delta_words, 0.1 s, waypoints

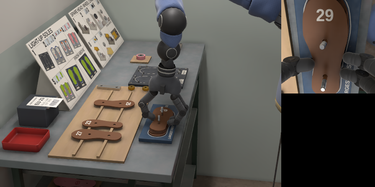R 54 758 1463, -10 100 -1, 96 9 -25, 46, tips 0 -35 159, 15 35 162, -15 32 161. Camera 789, -1 41 91, 100 3 0

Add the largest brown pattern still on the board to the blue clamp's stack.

R right 0 open 6t500498500i500504506m500504502
